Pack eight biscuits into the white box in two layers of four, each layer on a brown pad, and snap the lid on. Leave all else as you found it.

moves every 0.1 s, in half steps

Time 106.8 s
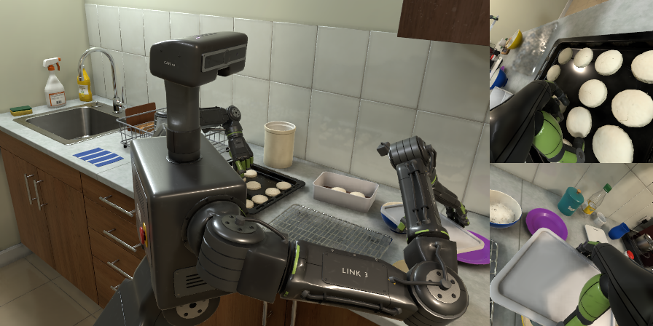C524 R609624453501600500595499531096t517474615i522620615m504620618r488619615l472612597e575610377 L500662595510599503470500595038t515489614i515417615m506457574r490460566l479461560e442604564

L496532497
L499526496
L498516498
L498518498
L498518498502500502500
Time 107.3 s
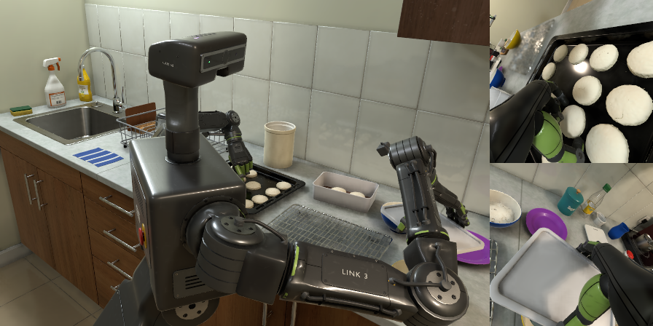C524 R609623453502600500595498531096t517474615i522620615m504620618r488619615l472612597e575610377 L500666595511599503470501595038t514490613i515417614m506457574r490460566l479461560e443606564

Lt501500501
Li501500502
hold
L498518500t501496496i501506495
Lt501494493i501505494
Li501506495
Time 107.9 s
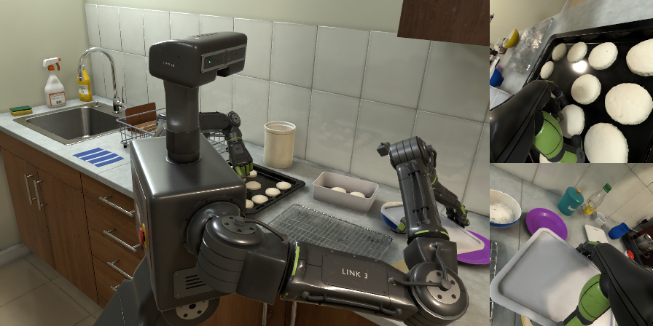C524 R609624453501600500595499531096t517474615i522620615m504620618r488619615l472612597e575610377 L500667595510599503470500595032t515485608i516420608m506457574r490460566l479461560e443606564

Lt500500502i500500501
Lt500499503i500504502m500500499r500500499l500500499
Lt500497503i500506502m500500497r500500497l500500497
Ll501500497
Rt496503501 Lt501495499i501506498m500500497r500500497
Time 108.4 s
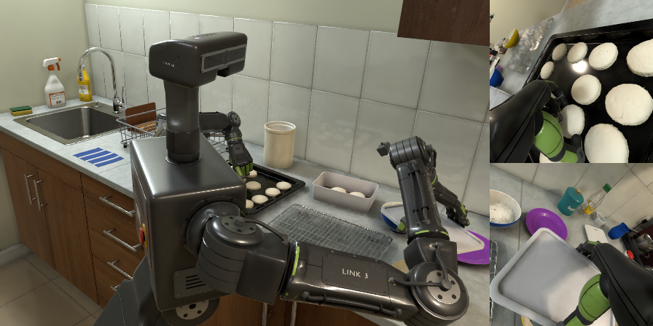C524 R609623453502600500595499531096t517474615i522620615m504620618r488619615l472612597e575610377 L500667595510599503470500595031t515486609i516421609m506457571r490460563l479461557e443606564

L498506500m500500497r500500497l501499497
R498498500 L498504500
L498500498m500500497r500500497l500500498
L498498498m500500497r500500497l500500498
L496496497
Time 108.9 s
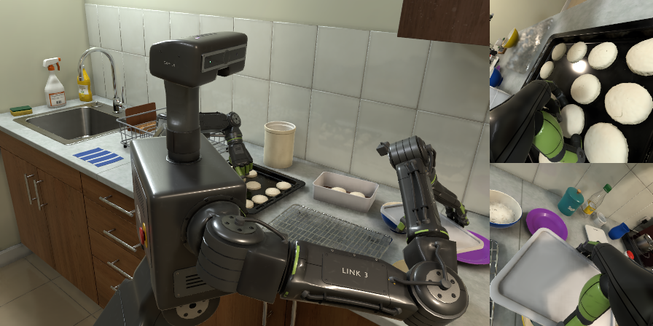C524 R609623453502600500595499531096t517474615i522620615m504620618r488619615l472612597e575610377 L500667595510599503470500595031t515485608i516422608m506457566r491460559l479460554e443606564

L496494497m500500497r499499498l500499498
L498490498
L500486498
L501476496m500499499r500499499l500499499
L501454494
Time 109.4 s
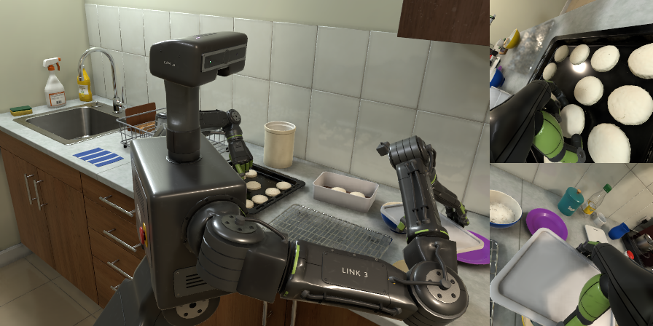C524 R609623453502600500595499531096t517474615i522620615m504620618r488619615l472612597e575610377 L500664595510599503470500595031t515486609i516422608m506456564r490459557l478459552e443605564

L510434492500498500500
L541438478498490500500m500499499r500498499
L570456465496484499500e522496504
L588470457496480499500
L595474454496478499500
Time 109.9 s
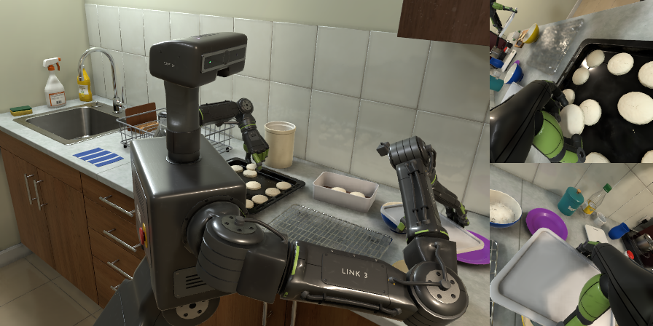C524 R609624453501600500595499531096t517474615i522620615m504620618r488619615l472612597e575610377 L516651588509600502458502591032t516486609i516422608m506455563r490457556l478458551e446603564

L596478452496478499500
L595480454496478497500
L593484454496478497500
L593490454496478499500
L598494453496478499500
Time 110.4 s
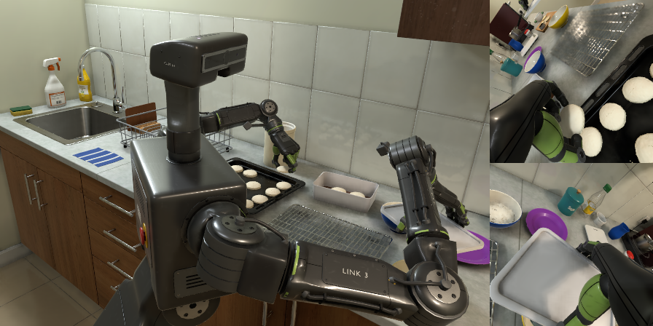C524 R609623453502600500595499531096t517474615i522620615m504620618r488619615l472612597e575610377 L542647576509600500440505580032t516486609i516422608m506455563r490457556l478458551e458607565

L598496453496478497500
L596496452498478498500
L595496454498480500500
L595498454496480499500
L596498452496478497500e569504482
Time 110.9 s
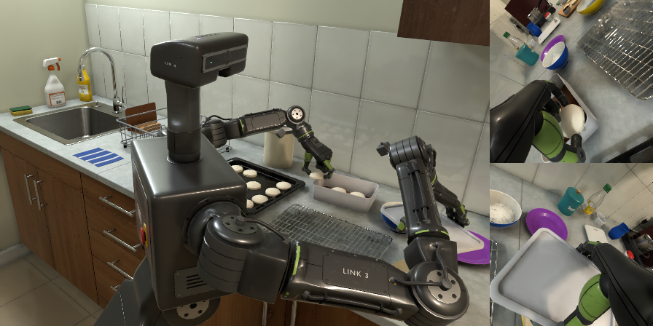C524 R609623453502600500595499531096t517474615i522620615m504620618r488619615l472612597e575610377 L569647564509600499426508566032t516486609i516422608m506455563r490457556l478458551e476611562

L596498452498478498500e570500478
L595496454498478498500e575498473
Ri499490504r501494502 L595498454498478498500
L588498457498480500500
L555496472498488500500
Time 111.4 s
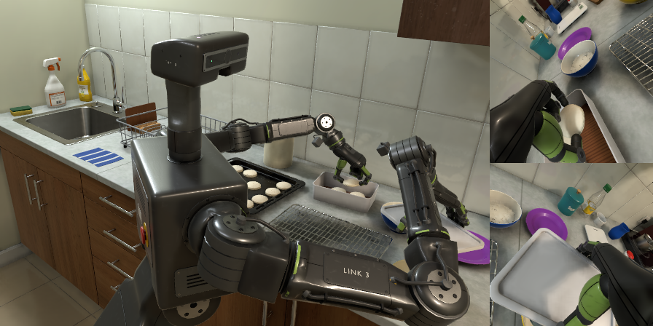C524 R609624453502600500595499531096t517474615i521620615m504620618r489619615l472612597e575610377 L595647552510599498414510551032t516486609i516422608m506455563r490457556l478458551e495610554

L517496489
L496498499500498498500
hold
L496498499
L498502498
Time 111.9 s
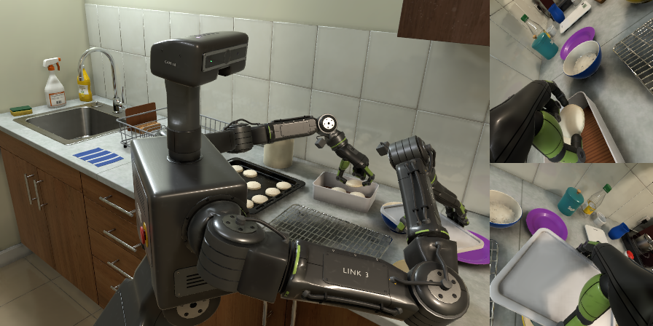C524 R609623453502600500595499531096t516474615i521620615m504620617r489619615l472612597e575610377 L595647552511599498414510550032t516486609i516422608m506455563r490457556l478458551e497610553

L500524498t499494500i501505500
L498550500500500498500
L496560499
L498556500
L498542498
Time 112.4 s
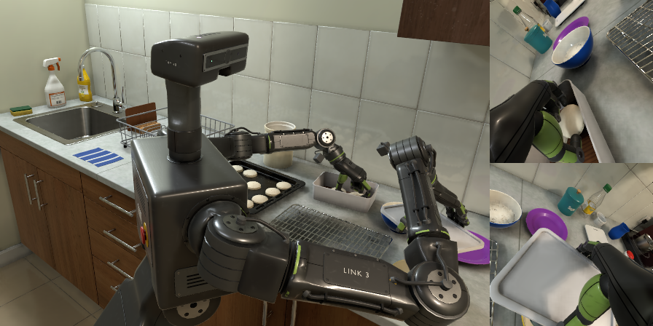C524 R609623453502600500595499531096t516474615i521620615m504620617r489619615l472612597e575610377 L595661552511599498414511550032t514485609i516421609m506455563r490457556l478458551e497616552

L498528498502500500500
L496514497
L496508497
hold
hold
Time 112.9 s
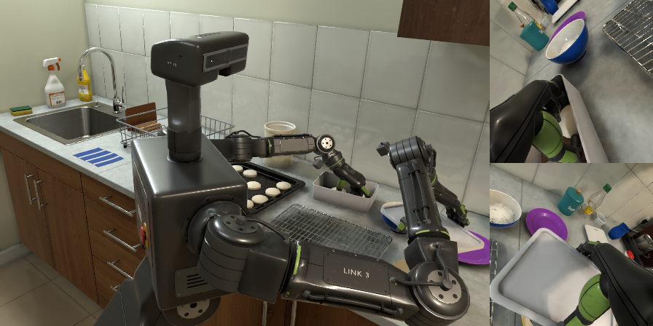C524 R609623453502600500595499531096t516474615i521620615m504620617r489619615l472612597e575610377 L595665552511599498414510550032t514485609i516421609m506455563r490457556l478458551e497618551

L498496498t501496499i500504499
L498492498t500499500i500501500
L498488498t500501502i500499502
L498482500t499502505i500497505
L496454497e503478507
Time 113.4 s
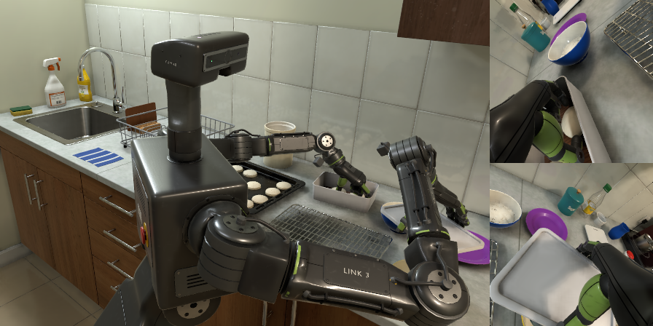C524 R609624453501600500595499531096t516474615i521620615m504620617r489619615l472612597e575610377 L595662552511599498414510550035t514487613i516419612m506455563r490457556l478458551e497617551

Ri501490504r500495502 L495426497t500502502i499497504m500501505r500501502l500501503e498464512
L477422501500494500500t501502500m500502507r500502506e479464522
L457434510500486502500m500502508r500502504l501503504
L429460518502474502500t501501500m500500506r500503504l501501505
L405484523503466505500m500499504r500502504
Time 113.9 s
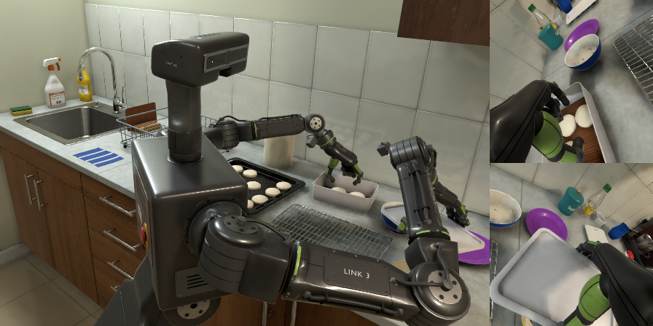C524 R609624453501600500595499531096t516474615i522620615m504620617r488620614l472612597e575610377 L584647556510600502407508537037t515489614i515417615m506457572r490460562l479461557e486609559

L395496525503464505500m500499503
L397494524501464504500l500500502
L397498524501464504500r500499502
L399500524503462505500
L399508524503462507500
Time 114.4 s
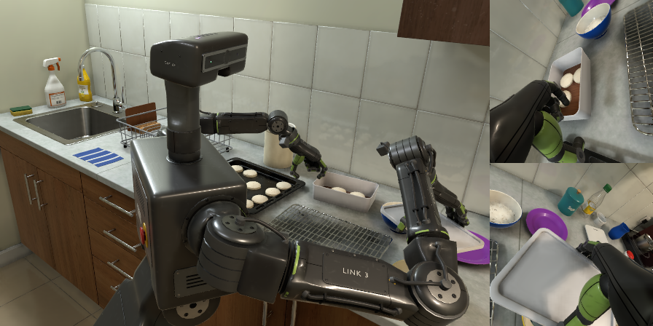C524 R609623453501600500595499531096t516474615i522620615m504620617r488620614l472612597e575610377 L556647564505600507400505502038t515489614i515417615m506456574r490460565l479461560e456605565

L399514522503464507500
L401522523503464505500
L408526522503464505500
L429522518501472504500
L453514511502482502500
